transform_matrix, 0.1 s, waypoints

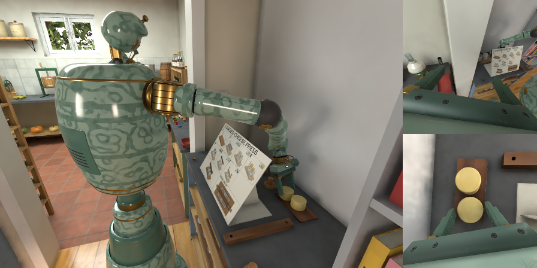R 381 -596 47, -20 -36 -91, -89 45 2, 68. L 464 301 501, 40 -80 -45, -91 -40 -10, 110. Base. Camera -392 -657 593, 77 51 -38, 55 -83 -1
right matrix: -0.401 -0.895 -0.197 0.381 -0.820 0.446 -0.357 -0.596 0.407 0.018 -0.913 0.047; gripper: 0.068
left matrix: 0.097 -0.912 0.399 0.464 -0.449 -0.398 -0.800 0.301 0.888 -0.102 -0.448 0.501; gripper: 0.110
base: 0.000 0.000 0.000

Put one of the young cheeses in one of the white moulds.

right matrix: -0.395 -0.899 -0.190 0.381 -0.824 0.438 -0.359 -0.596 0.406 0.015 -0.914 0.045; gripper: 0.063
left matrix: 0.097 -0.911 0.401 0.464 -0.449 -0.400 -0.799 0.301 0.888 -0.103 -0.448 0.502
base: 0.000 0.000 0.001
